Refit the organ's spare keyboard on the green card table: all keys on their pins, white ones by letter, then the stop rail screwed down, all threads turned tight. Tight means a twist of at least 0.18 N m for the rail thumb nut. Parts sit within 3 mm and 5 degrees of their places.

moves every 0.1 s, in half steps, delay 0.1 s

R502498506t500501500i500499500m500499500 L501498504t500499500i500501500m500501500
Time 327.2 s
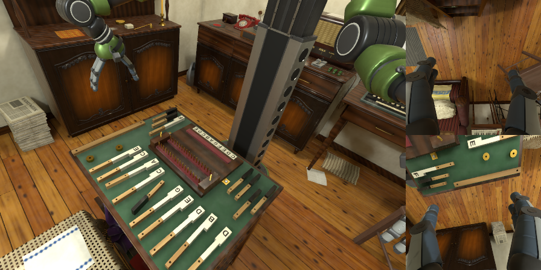C542 R434597421500600500421500439126t500425646i512574647m488574647e476511469 L613591301500600500579500561126t500575645i512426647m488426647e598530377

R496498506497506503500t500509500i500491500m500491500 L489498500496498501500t500491500i500509500m500509500
R486502503495516508500t500512500i500488500m500488500 L471500491488496502500t500488500i500512500m500512500
R472506504487534517500t500511500i500489500m500489500 L442502481478490504500t500489500i500511500m500511500
R458506507481554524500t500510499i500490499m500490499 L411504471467484508500t500489500i500511500m500511500
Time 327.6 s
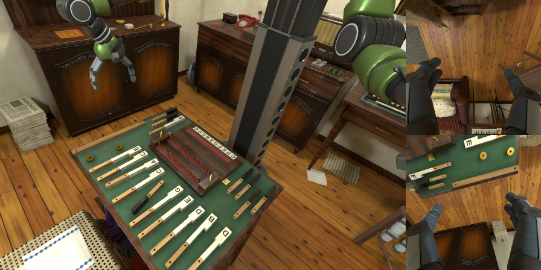C542 R432597421497600499418497443112t500435646i512564647m488564647e476512471 L610591300499600496578503562112t500566646i512436647m488436647e598530378

R452500515476568528500t500511500i500489500m500489500 L388502468462478512500t500489500i500511500m500511500
R454490521473576525500t500511500i500489500m500489500 L376498471459474517500t500489500i500511500m500511500
R463480528471578521500t500512500i500488500m500488500 L374492476463472520500t500489500i500511500m500511500
R474472535471578515500t500511500i500489500m500489500 L374490482463470522500t500489500i500511500m500511500
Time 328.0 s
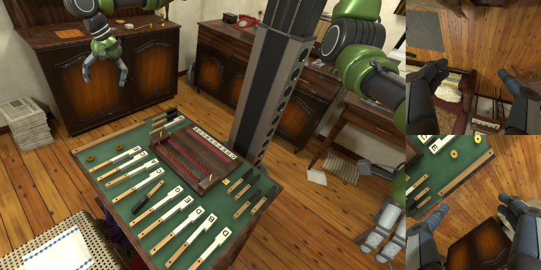C542 R423597423479597490404477482087t500447646i512551647m488551647e481525481 L590592294495596474569523569087t500553646i512449647m488449647e592533382

R489462540469578509500t500503500i500498500m500498500 L376488492468470524500t500497500i500502500m500502500
R499452545468578505500t500515498i500489499m500489499 L377486500471468525500t500486498i500511499m500511499
R513444548466576500500t500502500i500498500m500498500 L378482510474468529500t500499500i500501500m500501500
R524436553464572494500t500515498i500488499m500488499 L378480517477466530500t500486498i500511499m500511499
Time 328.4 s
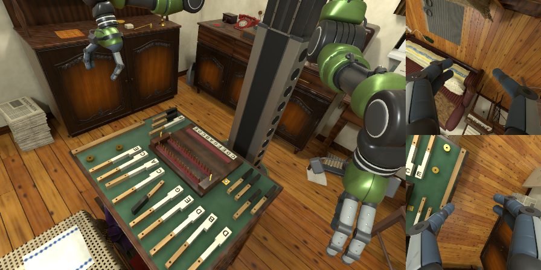C542 R421590429467593485409473532065t500460645i512541647m488541647e490537494 L568590291489588454550545574066t500541645i512458647m488458647e587536387

R536430553462568490500t500497500i500501500m500501500 L382478526484466531500t500502500i500499500m500499500
R545424554461564487500 L385478534486466533500t500502500i500499500m500499500
R545432543465552487500t500493501 L388478543491466535500i500497500m500497500
R538448533475536490500 L391478551495466534500
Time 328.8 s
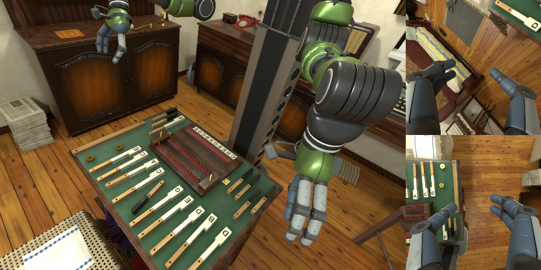C542 R427578438466591478430490571062t500460645i512540646m488540646e503546507 L547586295484580442524560576064t500541645i512460647m488460647e582539394

R524468519485520493500 L396478559502466535500
R512484510 L398478565504466535500
L401480574509466535500
L404480582512466534500
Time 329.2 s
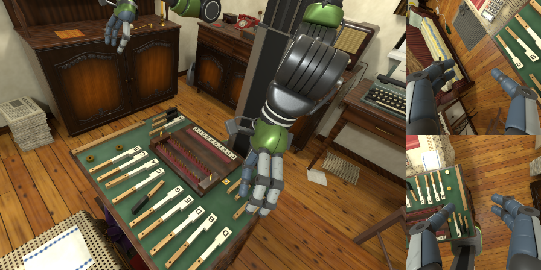C542 R431572441466591474439500579066t500458646i512541646m488541646e509548512 L526582307480577439491561579066t500542645i512459646m488459646e579543402

R501500502 L408482593519468534500
L413480600523470534500
L418480607527470533500
L422480612530472530500
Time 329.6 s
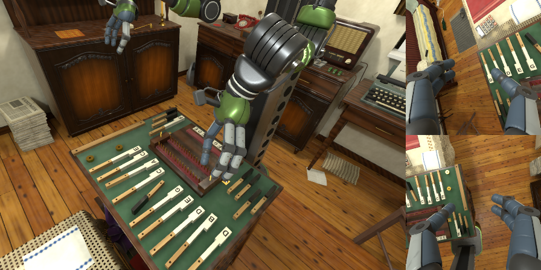C542 R431572441466591474439500579066t500458646i512541646m488541646e509548512 L512579321477579443468549581066t500542645i512459646m488459646e578545408

L424480619536474527500
L430480628539476526500
L437478631542478523500
L444476631544480520500
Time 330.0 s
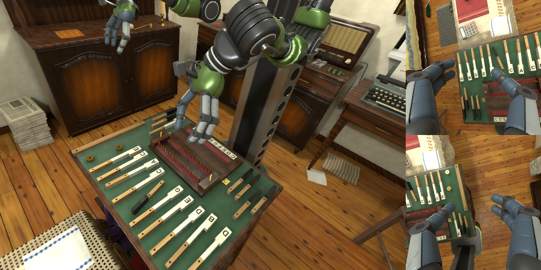C542 R431572441466591474439500579066t500458646i512541646m488541646e509548512 L498576342472585456448525582066t500542645i512459646m488459646e578547415

L456478614538484516500
L471484585528490511500
L485490552517494506500
hold
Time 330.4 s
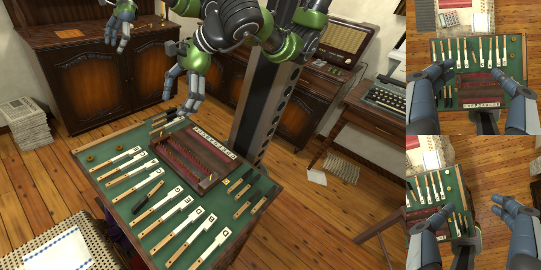C542 R431572441466591474439500579066t500458646i512541646m488541646e509548512 L491573361467590472439503580066t500542645i512459646m488459646e579548420

hold
hold
L503500501
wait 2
R503498503 L503498503
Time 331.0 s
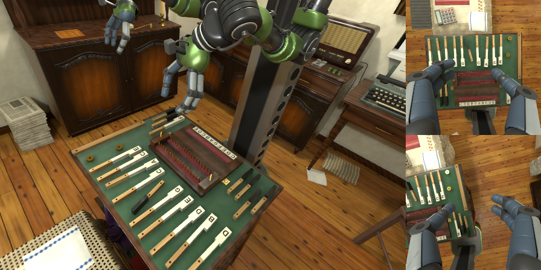C542 R431572441466591474439500579066t500458646i512541646m488541646e509548512 L490573363467591474439500579066t500542645i512459646m488459646e579548420

R503498503
R503498503 L503498503
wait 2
L503498501
B502505504
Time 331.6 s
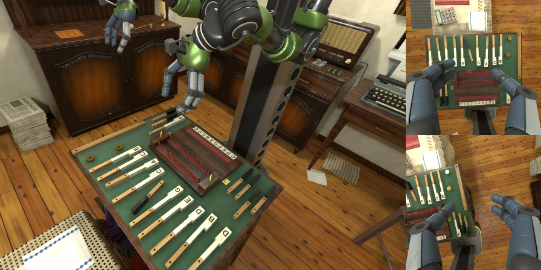C542 R431572441466591474439500579066t500458646i512541646m488541646e509549513 L490572363467591474439500579066t500542645i512459646m488459646e579548421

B507516513
B513531525
B518542534
B519546537
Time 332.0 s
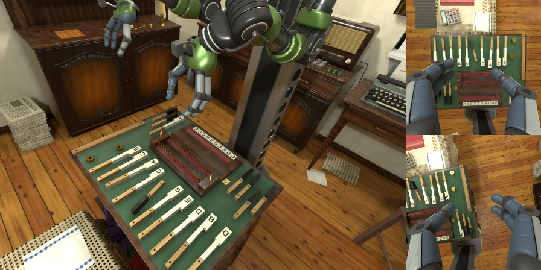C542 R436572427468590472435501576066t500458646i512541646m488541646e511548496 L499572352468591471435501576066t500542645i512459646m488459646e587548409

B517542533
B513530524
B506514512
hold
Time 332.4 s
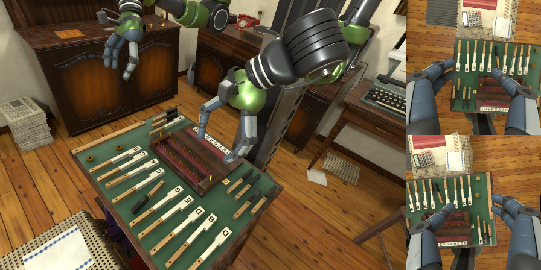C542 R448572395470591471429499570066t500458646i512541646m488541646e515549479 L517574325470591471429499570066t500542645i512459646m488459646e597548397

hold
hold
hold
hold
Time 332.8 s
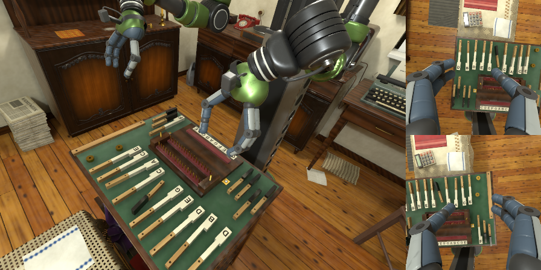C542 R447572399470590469429501570066t500458646i512541646m488541646e515549479 L516571330471590469429501570066t500542645i512459646m488459646e597548397

hold
hold
hold
hold
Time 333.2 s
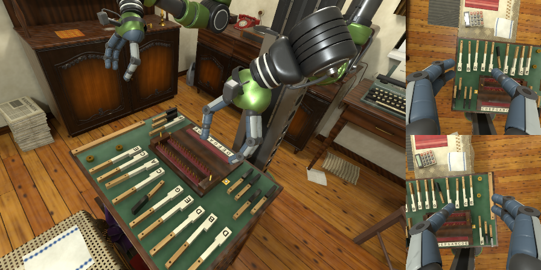C542 R448572395470591470429500570066t500458646i512541646m488541646e515549478 L517573326470591470429500570066t500542645i512459646m488459646e597548396

hold
hold
hold
R503500497 L503502497
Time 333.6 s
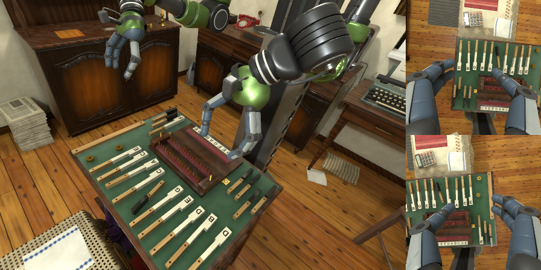C542 R447572397470591470429500570066t500458646i512541646m488541646e515549478 L516572328471591470429500570066t500542645i512459646m488459646e597548397

R504506499e500508498 L504506499e500508498
R503516503e500518498 L503516503e500518498
R501528504e498530498 L501528504e498530498
R501540504e498540498 L501540504e498540498
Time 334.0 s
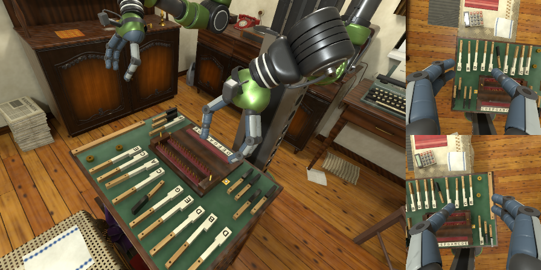C542 R448573396470591470429500570066t500458646i512541646m488541646e515550478 L517574327471591470429500570066t500542645i512459646m488459646e597550397

R500550502e498548498 L500550502e500548498
R502560502e500552500 L502560502e500552500
R502560500e500552500 L502560500e500552500
R502554502e500550500 L502554502e500550500
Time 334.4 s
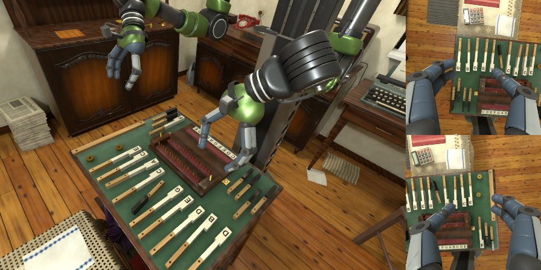C542 R448582397470591470429500570066t500458646i512541646m488541646e515558478 L517582328471591470429500570066t500542645i512459646m488459646e597557397

R502550502e498550498 L502548502e498550498
R500548502e498550498 L501548504e498550498
R500550502e498550498 L500550502e498550498
R500548502e498550498 L500550502e498550498
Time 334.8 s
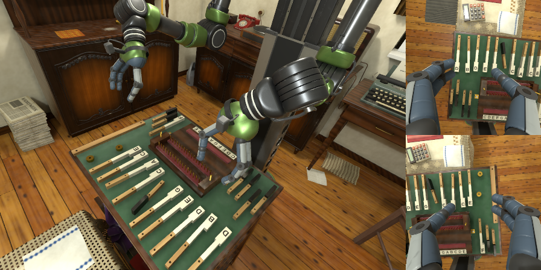C542 R448592397470591470429500570066t500458646i512541646m488541646e516567478 L517592328471591470429500570066t500542645i512459646m488459646e598566397

R502550502e498550498 L502550500e498550498
R502548502e498550498 L502548502e498550498
R502546502e498550498 L502546502e498550498
R502548502e498550498 L500548502e498550498
